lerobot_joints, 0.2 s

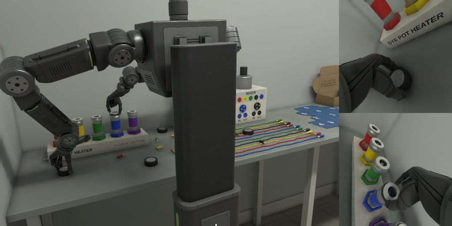R joints 68 6 -90 88 42 -60 48, 490 146 182, 1 0 -100, 74 67 0, 27, tips 12 13 104, 12 66 105, 5 38 52, -8 36 47, -18 35 43. L joints 33 81 -97 113 -9 -49 122, 315 416 19, 0 0 -100, -89 -46 0, 63, tips 13 -3 105, 20 -78 106, 5 -79 105, -8 -33 55, -18 -33 49. Torso joints 898. Base. Camera -825 452 528, 88 -40 -27, -43 -90 -4
{"right_j1.pos": 68.4, "right_j2.pos": 6.3, "right_j3.pos": -89.8, "right_j4.pos": 88.1, "right_j5.pos": 41.6, "right_j6.pos": -59.8, "right_j7.pos": 47.8, "right_grip.pos": 33, "right_thumb_x.pos": 12.3, "right_thumb_y.pos": 12.5, "right_thumb_z.pos": 104.3, "right_index_x.pos": 12.2, "right_index_y.pos": 65.5, "right_index_z.pos": 105.0, "right_middle_x.pos": 5.3, "right_middle_y.pos": 38.3, "right_middle_z.pos": 52.3, "right_ring_x.pos": -8.1, "right_ring_y.pos": 35.7, "right_ring_z.pos": 46.7, "right_little_x.pos": -18.4, "right_little_y.pos": 35.1, "right_little_z.pos": 43.0, "left_j1.pos": 33.2, "left_j2.pos": 81.4, "left_j3.pos": -97.2, "left_j4.pos": 113.3, "left_j5.pos": -9.4, "left_j6.pos": -48.6, "left_j7.pos": 122.2, "left_grip.pos": 78, "left_thumb_x.pos": 12.5, "left_thumb_y.pos": -3.4, "left_thumb_z.pos": 105.2, "left_index_x.pos": 19.7, "left_index_y.pos": -78.4, "left_index_z.pos": 105.6, "left_middle_x.pos": 4.9, "left_middle_y.pos": -79.0, "left_middle_z.pos": 105.2, "left_ring_x.pos": -8.2, "left_ring_y.pos": -33.5, "left_ring_z.pos": 54.7, "left_little_x.pos": -18.1, "left_little_y.pos": -32.8, "left_little_z.pos": 49.2, "t1.pos": 898.0, "forward.pos": 0.0, "left.pos": 0.0, "turn_left.pos": 0.0}

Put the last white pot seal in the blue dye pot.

{"right_j1.pos": 68.4, "right_j2.pos": 6.4, "right_j3.pos": -89.8, "right_j4.pos": 88.1, "right_j5.pos": 41.6, "right_j6.pos": -59.8, "right_j7.pos": 47.8, "right_grip.pos": 15, "right_thumb_x.pos": 12.9, "right_thumb_y.pos": 25.3, "right_thumb_z.pos": 102.5, "right_index_x.pos": 13.6, "right_index_y.pos": 52.9, "right_index_z.pos": 103.3, "right_middle_x.pos": 5.3, "right_middle_y.pos": 38.4, "right_middle_z.pos": 52.3, "right_ring_x.pos": -8.2, "right_ring_y.pos": 35.4, "right_ring_z.pos": 46.9, "right_little_x.pos": -18.1, "right_little_y.pos": 35.2, "right_little_z.pos": 43.2, "left_j1.pos": 37.3, "left_j2.pos": 81.0, "left_j3.pos": -101.9, "left_j4.pos": 112.9, "left_j5.pos": -9.8, "left_j6.pos": -48.7, "left_j7.pos": 123.3, "left_grip.pos": 78, "left_thumb_x.pos": 12.6, "left_thumb_y.pos": -0.4, "left_thumb_z.pos": 104.2, "left_index_x.pos": 20.0, "left_index_y.pos": -78.0, "left_index_z.pos": 105.6, "left_middle_x.pos": 4.9, "left_middle_y.pos": -78.4, "left_middle_z.pos": 105.2, "left_ring_x.pos": -8.2, "left_ring_y.pos": -33.5, "left_ring_z.pos": 55.7, "left_little_x.pos": -18.0, "left_little_y.pos": -32.8, "left_little_z.pos": 49.4, "t1.pos": 897.9, "forward.pos": -0.1, "left.pos": 0.0, "turn_left.pos": 0.0}
